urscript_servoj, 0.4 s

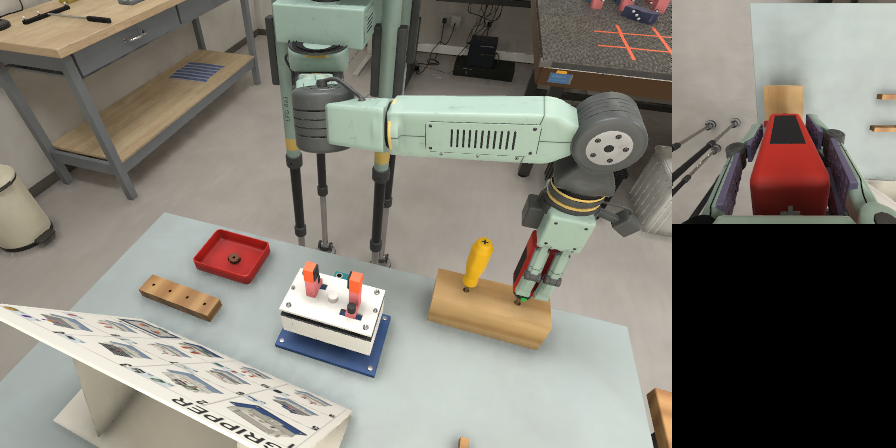R joints -14 108 -87 70 -74 98 -2, 612 470 152, 0 1 -100, 100 -5 0, 54. Torso joints 604. Base. Camera 1063 290 631, -69 -21 -70, -28 96 -2
servoj([-0.2433, 1.8819, -1.5192, 1.2195, -1.2955, 1.7094, -0.0289])
rq_move(141)
set_torso([0.604])
set_base([0.000, 0.000, 0.0000])

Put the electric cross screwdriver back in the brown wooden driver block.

servoj([-0.2748, 1.9445, -1.4887, 1.1326, -1.2617, 1.7831, -0.0627])
rq_move(107)
